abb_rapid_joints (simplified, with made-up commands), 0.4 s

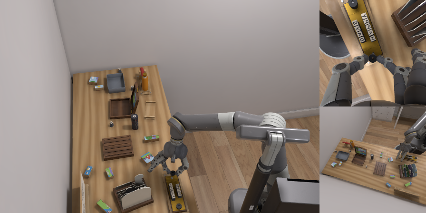R joints -45 13 25 103 -13 81 -37, 181 467 72, -26 5 -97, 17 99 0, 21, tips 0 -23 176, 30 109 168, 0 21 178, -30 109 168. Torso joints 514. Base. Camera -744 479 1433, 71 4 -71, 7 -100 1
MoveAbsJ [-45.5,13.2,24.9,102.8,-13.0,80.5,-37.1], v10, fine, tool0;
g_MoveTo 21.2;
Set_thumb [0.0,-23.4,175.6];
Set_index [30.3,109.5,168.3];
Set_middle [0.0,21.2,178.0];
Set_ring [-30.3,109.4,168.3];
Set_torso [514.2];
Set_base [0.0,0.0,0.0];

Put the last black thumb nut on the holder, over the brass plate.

MoveAbsJ [-46.3,13.5,25.2,103.5,-13.0,79.6,-35.7], v30, fine, tool0;
g_MoveTo 6.2;
Set_thumb [0.0,-20.2,174.6];
Set_index [30.3,109.7,168.1];
Set_middle [0.0,16.8,176.9];
Set_ring [-30.3,109.0,168.6];
